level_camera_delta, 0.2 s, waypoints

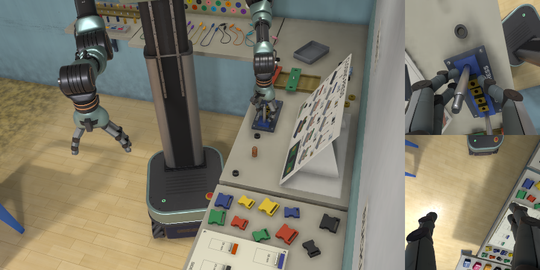R -342 780 814, 0 100 0, 100 0 7, 126, tips 0 -75 146, 12 74 147, -12 74 147. L 166 1053 1241, 4 100 0, -74 3 68, 24, tips 0 17 146, 12 -32 147, -12 -16 147. Base. Camera 1102, -5 68 73, 100 8 0

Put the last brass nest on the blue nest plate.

R500500500500500500500 L500507500500500500485t500495499i500498500m500509497
